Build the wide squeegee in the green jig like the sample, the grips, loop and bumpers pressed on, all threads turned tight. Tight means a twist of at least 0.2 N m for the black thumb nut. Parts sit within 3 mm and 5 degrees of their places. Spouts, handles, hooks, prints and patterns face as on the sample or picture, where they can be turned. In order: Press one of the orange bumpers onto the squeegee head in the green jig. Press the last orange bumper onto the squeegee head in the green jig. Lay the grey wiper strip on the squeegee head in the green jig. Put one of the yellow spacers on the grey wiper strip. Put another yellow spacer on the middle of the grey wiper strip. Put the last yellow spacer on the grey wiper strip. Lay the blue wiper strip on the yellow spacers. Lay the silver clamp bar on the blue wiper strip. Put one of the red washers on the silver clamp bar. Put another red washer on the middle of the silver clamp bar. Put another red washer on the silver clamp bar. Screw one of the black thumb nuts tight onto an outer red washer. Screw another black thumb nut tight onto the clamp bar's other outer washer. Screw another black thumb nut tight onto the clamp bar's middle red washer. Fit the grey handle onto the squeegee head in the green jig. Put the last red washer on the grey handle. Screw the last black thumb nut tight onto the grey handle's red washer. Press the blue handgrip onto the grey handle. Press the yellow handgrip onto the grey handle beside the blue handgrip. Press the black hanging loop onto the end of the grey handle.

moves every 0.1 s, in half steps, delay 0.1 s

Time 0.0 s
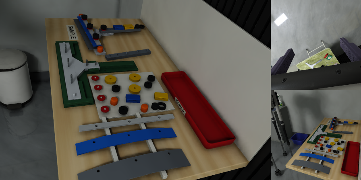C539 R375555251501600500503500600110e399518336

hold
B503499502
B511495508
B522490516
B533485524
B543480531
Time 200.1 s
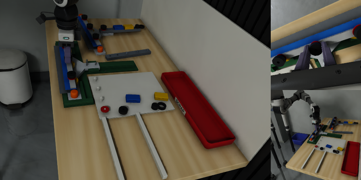C539 R456620433499600500492499600027e374535461

R500500500499514497500
R500500500498458499500e496510500
R500500500499416502500
R500500500499394502500
R500500500499384502500
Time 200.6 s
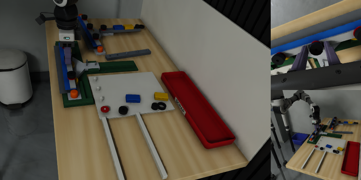C539 R456620433500600500469500595039e374536461

R500500500499382502500
R500500500499382502500
R500500500499382502500e500502500
R500500500499382502500
R500500500499382502500
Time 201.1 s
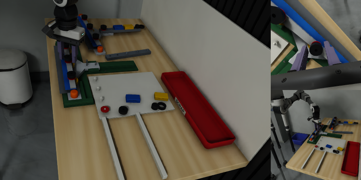C539 R456620433500600500401500515039e374535461

R500500500499382502500
R500500500499382502500
R500500500499382502500e500502500
R500500500499382502500
R499500502499382502500
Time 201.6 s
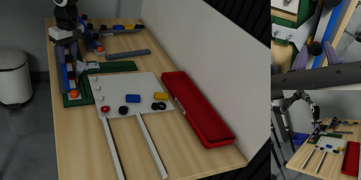C539 R456620433500600500442500419039e374534461

R499500502499382502500
R500500500499382502500
R500500500499382502500e503500499
R500500500499382502500
R500500500499382502500
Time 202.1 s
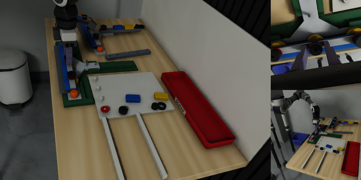C539 R456620433500600500546500411039e374534460

R500500500501382503500
R500500500501382503500e504498500
R500500500499382502500
R498500499499382502500
R500500500499382502500
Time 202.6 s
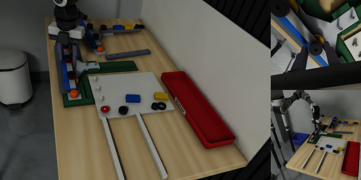C539 R456620433500600500600500502039e374533460

R501500498499386502485
R500500500499404502500
R500500500499428502500
R500500500500460500500
R500500500500486500500e497506501
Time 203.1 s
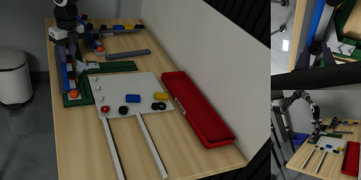C539 R456620433500600500564500577027e375531460

R500500500500498500495
R500500500500500500495
hold
hold
R500500500500528500500
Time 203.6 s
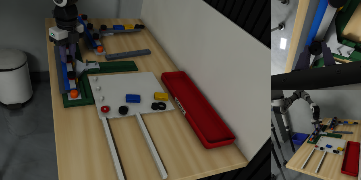C539 R456620433500600500562500579027e375531460

R500500500500558500500
R500500500501586498500
R500500500501606498500
R500502500501616498500
R500502500499618497500
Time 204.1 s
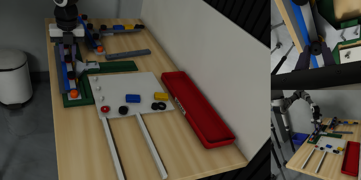C539 R456620433499600500598501520027e375532460

R500502500500618496500
R500502500500618496500
R500502500499618497500
R502502501499618497500
R502502501497618497500
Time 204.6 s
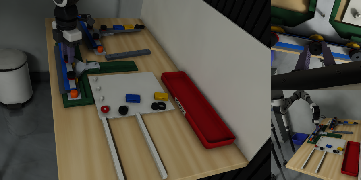C539 R456620433499600501562501421027e375532460

R500502500497620497500
R500500500498620495500
R500500500499618497500
R500502500499618497500
R500502500499618497500e497514501
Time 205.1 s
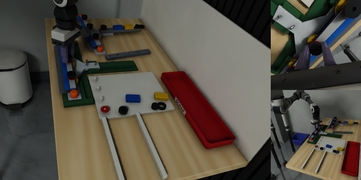C539 R456620433499600500457500410027e375533460

R500500500499618497500
R500502500499618497500
R500502500499618497500
R500502500499618497500
R500502500499618497500
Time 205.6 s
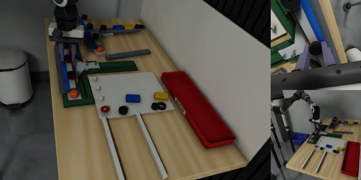C539 R456620433499600500400499498027e374535461

R501502498499618497500
R501502498500618496500
R502502501500618496500
R502502501499620497500
R502502501499616497512
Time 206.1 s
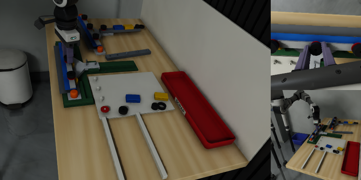C539 R456620433499600501453499588027e374535461

R501502498499596497500
R501500498499566497500
R500500500499512497500e491510500
R500500500498460499500
R500500500497418501500
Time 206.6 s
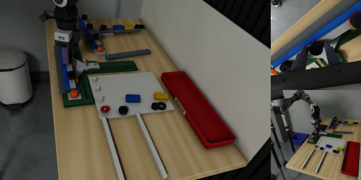C539 R456620433500600500504500600039e374536461

R500500500499392502500
R500500500501384503500
R500500500499382502500
R500500500499382502500e500504500
R500500500499382502500
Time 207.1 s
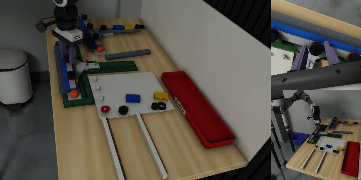C539 R456620433500600500417500556039e374535461

R500500500499382502500
R500500500499382502500
R500500500499382502500
R500500500499382502500
R500500500499382502500e503502499
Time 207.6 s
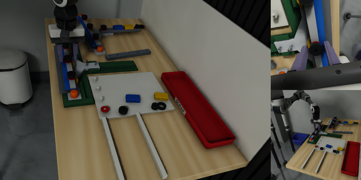C539 R456620433500600500412500452039e374535461

R500500500499382502500
R500500500499382502500
R500500500499382502500
R500500500499382502500
R500500500499382502500e503500499
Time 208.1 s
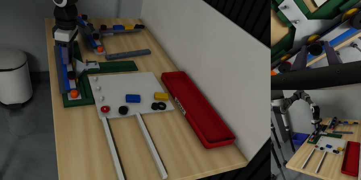C539 R456620433500600500504500400039e374534460

R500500500499382502500
R500500500499382502500
R500500500499382502500
R500500500498382504500e502500501
R500500500498382504500
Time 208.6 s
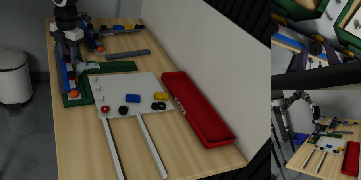C539 R456620433500600500591500458039e374533460

R500500500501382503500
R500500500501382503500
R500500500499384502485e500500500
R500502500499404502500
R500500500499428502500
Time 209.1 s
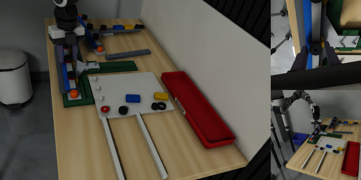C539 R456620433500600500579500561039e375532460

R500500500500460500500
R500500500500486500500
R500500500500498500494
hold
hold
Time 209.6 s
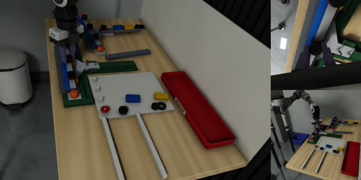C539 R456620433500600500562500579027e375532460

hold
R500500500500528500500
R500500500501558498500
R500500500501586498500
R500500500501606498500
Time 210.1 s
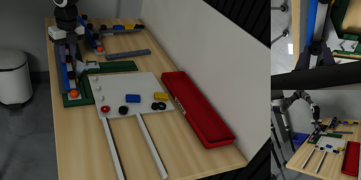C539 R456620433500600500582500558027e375532460

R500500500501616498500
R500500500500618496500
R500500500500618496500
R502500501499618497500e490512502
R502500501499618497500
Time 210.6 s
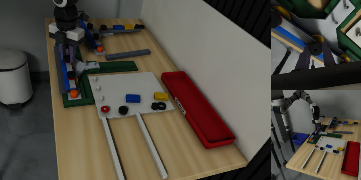C539 R456620433499600501589501455027e375532460

R502500501499618497500
R503500499498618495500
R501500498498618495500
R501500498497620497500
R501500498499620497500
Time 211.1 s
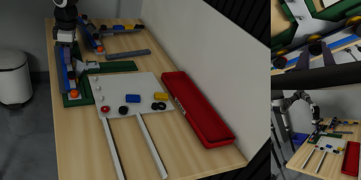C539 R456620433500600501500501400027e375534461

R501500498499618497500
R500500500497618497500
R500500500497618497500
R500500500499618497500
R500500500501618498500
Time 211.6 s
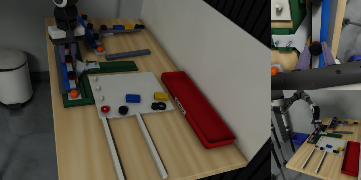C539 R456620433500600500410500456027e374535461

R500500500501618498500
R500500500499618497500
R500502500499618497500
R500502500499618497500
R500502500499618497500
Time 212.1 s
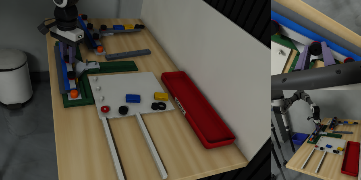C539 R456620433499600500420499560027e374535461

R500502500499618497500
R500502500499616497512
R500502500499596497500
R500500500497568497500e494512499
R500500500496514498500
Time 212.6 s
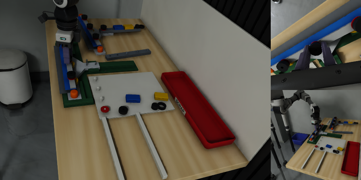C539 R456620433499600501506499600027e375535461

R500500500498458499500
R500500500500416500500
R501500498500392500500
R500500500499384502500
R500500500499382502500e497504501
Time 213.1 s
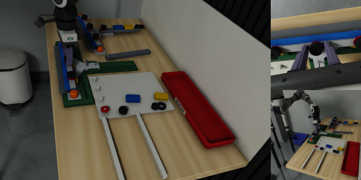C539 R456620433500600500449500586039e374535461

R500500500499382502500
R500500500497382501500
R500500500499382502500
R500500500499382502500
R500500500499382502500
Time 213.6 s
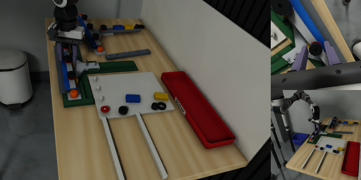C539 R456620433500600500400500494039e374535461

R500500500499382502500e500502500
R500500500499382502500
R500500500499382502500
R500500500499382502500
R500500500499382502500
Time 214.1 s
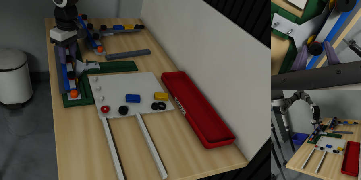C539 R456620433500600500461500408039e374535461

R500500500499382502500e500502500
R500500500499382502500
R500500500499382502500
R500500500499382502500
R500500500499382502500e503500499
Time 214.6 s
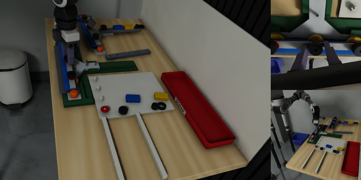C539 R456620433500600500565500424039e374534460

R500500500499382502500
R500500500499382502500
R500500500499382502500
R500500500498382504500e504498500
R500500500498386504481
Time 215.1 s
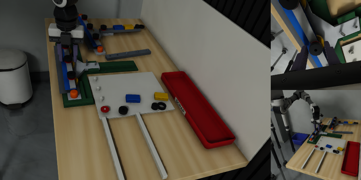C539 R456620433500600500597500523039e374533460

R500502500501404503500
R500500500501428503500
R500500500500460500500e497504501
R500500500
R500500500500498500500
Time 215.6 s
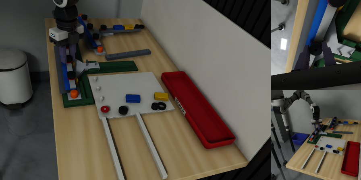C539 R456620433500600500562500578028e375532460

hold
hold
hold
R500500500500526500500
R500500500501554498500
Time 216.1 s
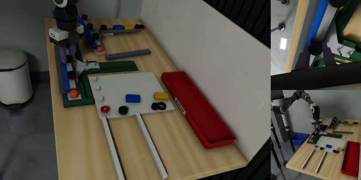C539 R456620433500600500564500577028e375533460

R500500500501582498500
R500500500501604498500
R500500500501614498500
R500502500499616497500
R500502500499612497500
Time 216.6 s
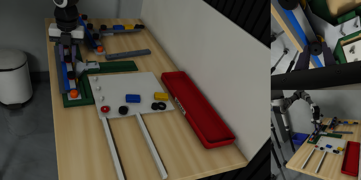C539 R456620433499600500600501500028e375533460

R500502500500606496500
R500502500500596496500e494512499
R502502501499586497500
R502502501499576497500
R503502499499568497500
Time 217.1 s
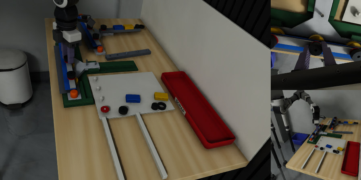C539 R456620433499600500562501421028e375534461

R501500498499562497500
R501500498499558497500
R501500498497556497500
R500500500497556497500
R500500500499556497500
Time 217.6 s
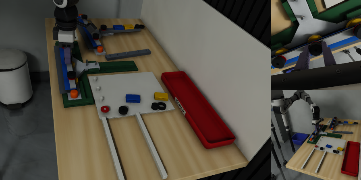C539 R456620433500600501510501400028e375534461

R500500500498554499500
R501500498498554499500
R501500498498556499490
R501500498498556499500
R500500500498556499500
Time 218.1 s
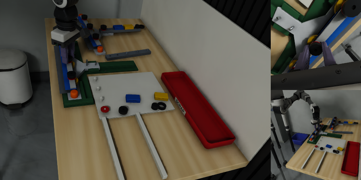C539 R456620433500600501459501409028e375534461

R500500500498556499500
R500500500498554499500
R500500500498554499500
R500500500498556499500
R500500500500556500500
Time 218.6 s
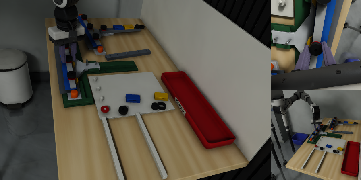C539 R456620433500600500419500441027e374534461

R500500500501556498500
R500500500501558498500
R500500500501556498500
R500500500500488500500
hold
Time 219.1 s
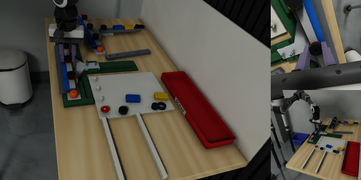C539 R456620433500600499402500482027e374535461

hold
hold
hold
R500500500500498500512
hold
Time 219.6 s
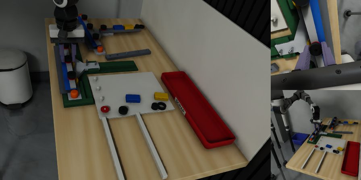C539 R456620433500600499405500469027e374535461

hold
hold
hold
hold
hold
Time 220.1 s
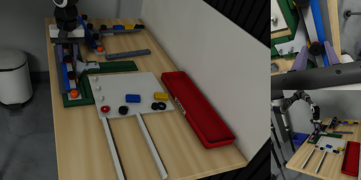C539 R456620433500600499405500468039e374535461

hold
R500482500
R505464504500504500500
R528462521503526499500
R554470542503552499500
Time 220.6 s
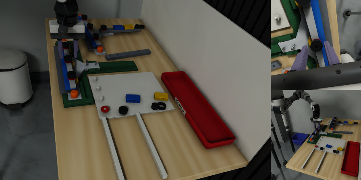C539 R457615434500600500404500472039e374533460

R576488556500572500500
R588504564501582498500
R592510568501588498500
R594512569501590498500
R594514569501588498500
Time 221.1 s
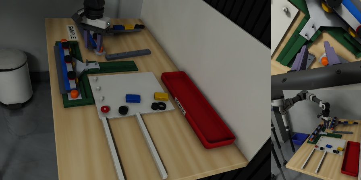C539 R479614450500600499409500542039e389537463

R591516570503584497500
R581522563503572497500
R568528553503554499500
R550530536501530498500
R530526520501512498500
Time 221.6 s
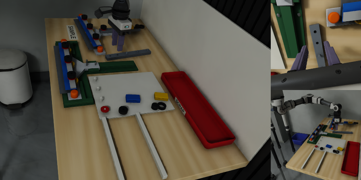C539 R500619466499600500452500588039e409545462

R513516510
hold
hold
hold
R500510500
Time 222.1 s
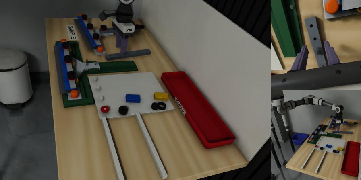C539 R503622468500600500454500589039e413548461

R500522500500498500500
R500530500
R500532500
R500528500
R500522500
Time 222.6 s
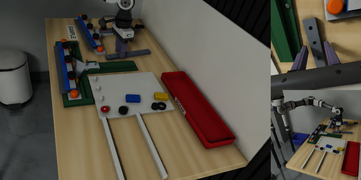C539 R503629468500600500453500588039e414551461

R500512500
hold
hold
R500500500500500500480
hold
